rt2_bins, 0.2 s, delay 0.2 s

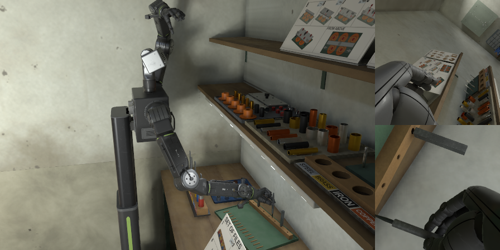R 610 -309 928, 74 -49 -46, 53 85 -5, 4, tips 12 29 105, 21 46 105, 4 46 105, -8 34 51, -17 33 46. L 182 -84 1789, 30 -53 -80, -18 79 -59, 81, tips 13 10 103, 18 -89 104, 3 -90 105, -11 -90 102, -24 -88 86. Base. Camera -72 -1580 1816, 19 93 -32, 98 -20 -2

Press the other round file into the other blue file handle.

0 106 153 143 125 129 138 255 128 128 128 128 128 128 128 128 128 128 128 128 128 128 128 128 128 128 128 128 128 0 128 128 128 128 128 128 128 128 128 128 128 128 128 128 128 128 128 128
